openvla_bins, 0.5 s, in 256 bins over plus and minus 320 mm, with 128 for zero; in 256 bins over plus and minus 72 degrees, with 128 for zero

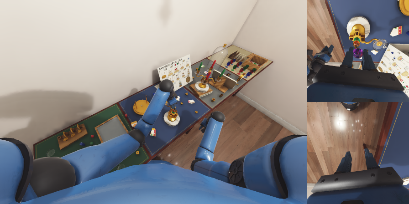R 401 224 820, 0 58 81, -76 -53 38, 41. L 133 22 730, 28 47 84, -39 -74 55, 28. Base. Head -1 54. Camera 1621, 0 -58 -81

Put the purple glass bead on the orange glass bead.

128 128 128 128 128 128 112 139 126 129 129 130 135 69 128 128 128 128 128
